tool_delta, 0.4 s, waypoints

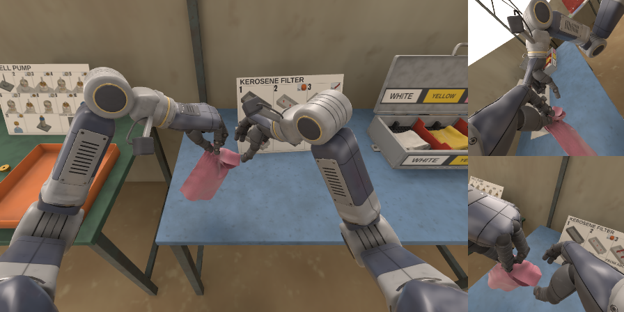R 22 360 390, -43 90 3, -12 -9 99, 56, tips 15 11 124, 24 82 125, 7 82 125, -10 40 66, -21 39 59. L -46 335 360, 20 96 20, -93 25 -28, 0, tips 13 -40 126, 25 -49 125, 7 -53 126, -10 -43 56, -22 -42 51. Base. Head 0 45. Camera 616, 0 71 70, 100 0 0

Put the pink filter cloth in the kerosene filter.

R502503537500504502501t500500500i500500500m499499500r500501499l500500500 L500500500500500500501t504478491i496509496m498510495r500500500l500500500
